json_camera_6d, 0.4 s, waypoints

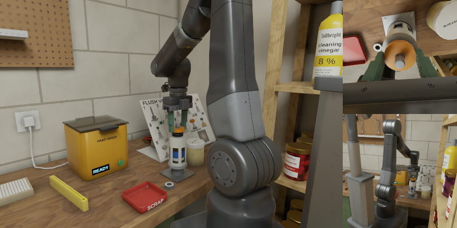R 24 52 806, 0 98 21, 76 -14 63, 53. Base. Camera 417, 0 -98 -21
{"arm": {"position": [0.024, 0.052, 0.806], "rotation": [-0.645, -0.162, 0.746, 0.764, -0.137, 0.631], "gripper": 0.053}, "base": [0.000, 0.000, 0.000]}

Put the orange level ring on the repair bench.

{"arm": {"position": [0.012, 0.008, 0.790], "rotation": [-0.625, -0.167, 0.762, 0.780, -0.133, 0.611], "gripper": 0.043}, "base": [0.000, 0.000, 0.000]}
